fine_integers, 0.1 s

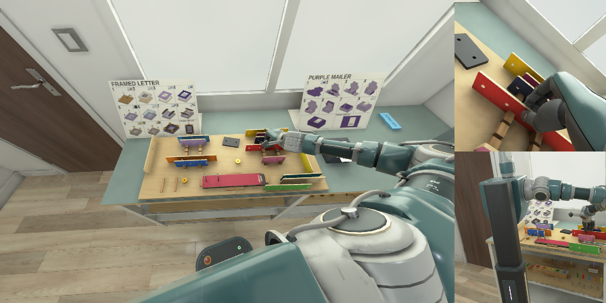R 490 -362 849, 13 2 -99, 98 -14 13, 0, tips 15 40 124, 21 54 125, 4 53 124, -13 51 122, -28 51 110. Base. Head -18 56. Camera 119 -28 1465, 53 -17 -83, -31 -95 0
48994,-36184,84916,23175,20049,1666,0,1547,3956,12419,2058,5439,12548,412,5337,12423,-1253,5070,12216,-2754,5095,10963,0,0,0,-3186,9767

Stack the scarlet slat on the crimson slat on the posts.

49003,-36256,85433,23185,20032,1669,0,1646,5459,11858,2006,4559,12223,405,5152,12321,-1193,4750,12086,-2746,5091,10963,0,-14,1,-3178,9766
